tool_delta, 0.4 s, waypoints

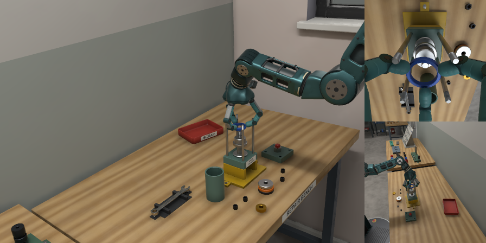R 147 549 1161, 1 100 -1, 33 -1 -94, 42, tips 0 -32 138, 24 14 137, -24 14 136. Base. Camera 729, -3 41 91, 100 7 0

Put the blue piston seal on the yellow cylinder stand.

R502500527500500500485t500511495i487492493m512493493
